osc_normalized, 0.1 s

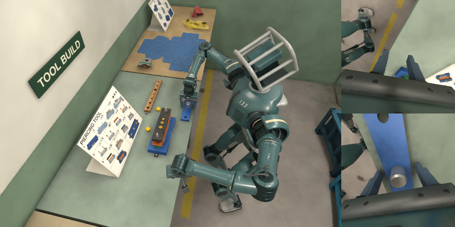R 321 -263 16, 1 0 -100, 94 -34 0, 75. L 469 296 142, -2 -26 -97, 100 -8 0, 42. Base. Camera 553 790 1122, -7 -67 -74, -99 12 -2

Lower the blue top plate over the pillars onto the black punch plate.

[0.000, 0.000, 0.000, 0.000, 0.000, 0.000, 0.31, 0.000, 0.000, 0.000, 0.000, 0.000, 0.000, 0.24, 0.000, 0.000, 0.000]
